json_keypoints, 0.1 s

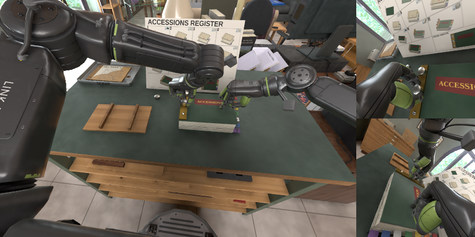R 496 -115 68, 7 35 -93, 20 91 36, 0, tips 21 44 80, 16 53 126, 6 44 75, -10 40 66, -20 34 61. L 497 30 81, -1 0 -100, -78 -63 0, 18, tips 17 -31 124, 24 -63 125, 7 -64 125, -10 -40 63, -21 -39 57. Base. Head 7 49. Camera 99 8 436, 65 8 -75, 12 -99 0
{"right": {"points": [486.6, -157.3, 180.1, 493.6, -124.3, 64.5, 497.6, -106.1, 71.7], "thumb": [21.1, 44.1, 80.2], "index": [16.4, 52.6, 125.9], "middle": [6.0, 43.6, 74.6], "ring": [-10.3, 39.9, 65.9], "little": [-20.5, 34.3, 60.8]}, "left": {"points": [497.9, 30.0, 201.4, 482.4, 18.3, 81.5, 511.7, 41.9, 81.4], "thumb": [16.6, -30.8, 124.2], "index": [23.6, -62.8, 125.0], "middle": [6.6, -64.2, 125.2], "ring": [-9.7, -40.2, 63.3], "little": [-21.1, -39.3, 57.2]}, "base": [0.0, 0.0, 0.000], "head": [0.120, 0.852]}

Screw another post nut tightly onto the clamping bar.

{"right": {"points": [486.6, -157.0, 170.6, 492.6, -126.0, 54.4, 496.5, -107.7, 61.2], "thumb": [21.0, 43.9, 79.9], "index": [17.0, 47.8, 124.8], "middle": [5.8, 43.1, 74.0], "ring": [-10.1, 40.1, 66.3], "little": [-20.2, 34.2, 60.8]}, "left": {"points": [497.5, 31.9, 201.2, 485.5, 29.9, 81.3, 507.7, 34.2, 81.1], "thumb": [15.1, -41.4, 121.2], "index": [22.6, -58.7, 124.0], "middle": [5.6, -59.7, 123.1], "ring": [-9.7, -40.3, 60.4], "little": [-20.5, -40.3, 55.9]}, "base": [0.0, 0.1, 0.000]}
